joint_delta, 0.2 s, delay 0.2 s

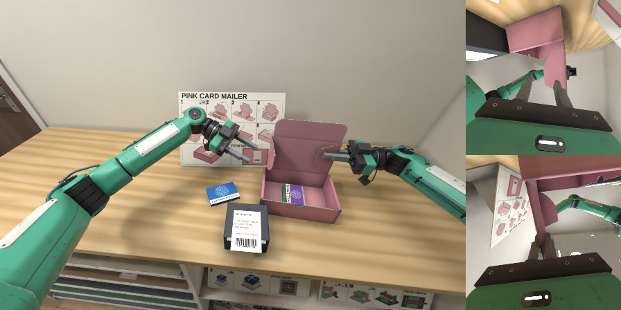R joints 51 59 -55 86 -20 63 -94, 623 -260 168, 10 99 -2, -99 10 -6, 8. L joints 65 25 -59 79 128 -73 93, 612 -19 168, -33 -88 -34, 85 -44 29, 45. Torso joints 614. Base. Camera 138 5 555, 77 5 -64, 7 -100 0

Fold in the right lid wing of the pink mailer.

R501502493500487494504492 L559495463508437416450500 B500500500
